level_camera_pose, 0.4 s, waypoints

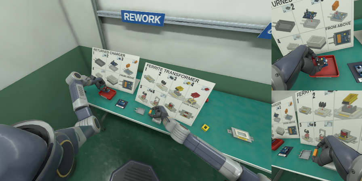R 101 587 333, -68 64 34, 45 0 90, 14, tips 15 27 124, 16 67 125, 7 45 63, -10 43 56, -22 42 51. L -248 577 538, 40 91 -7, -19 0 -98, 11, tips 15 -28 124, 15 -63 125, 7 -44 64, -10 -42 58, -22 -42 52. Base. Head 14 48. Camera 642, 0 75 67, 100 0 0
R525647333432564534545500590014t500500500i500500500m500500500r500500500l500500500 L438644384540591493481500402011t500500500i500500500m500500500r500500500l500500500 B500500500 E500500

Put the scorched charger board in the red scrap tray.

R525647333432564534545500590000t501511497i501490498 L438645384540591493481500402000t502492498i501508498r500501501l501501501 E499500
